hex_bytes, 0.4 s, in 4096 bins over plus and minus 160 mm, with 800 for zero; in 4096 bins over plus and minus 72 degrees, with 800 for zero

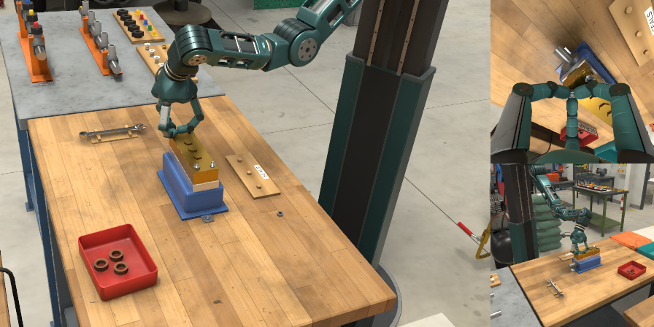R -100 688 1138, 4 100 -5, 64 -6 -77, 8, tips 0 -12 136, 10 6 136, -11 6 136. Base. Camera 807, 5 55 83, 100 -9 0

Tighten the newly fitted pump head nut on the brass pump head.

8018018028057B9CE7E74800800800800800800800800800800800800
